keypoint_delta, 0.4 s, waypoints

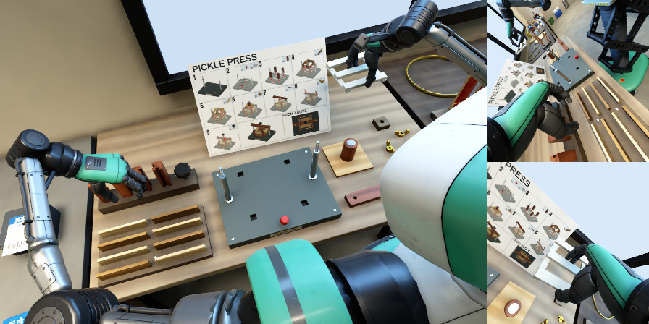R 261 543 662, 0 100 1, -28 -1 96, 65, tips 15 7 125, 24 87 126, 6 87 125, -10 43 56, -22 41 51. L -337 598 354, -1 100 0, -97 -1 -23, 41, tips 15 -19 125, 24 -75 125, 7 -75 125, -10 -40 66, -21 -39 59. Base. Camera 796, -8 81 58, 100 10 0

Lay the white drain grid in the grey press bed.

R414500402494500512505501484t500509500i500496500m500494499r500501500l501499501 L500500500504500501495500499t500499500i500501500m500501500r499500500l500500500 B500500500
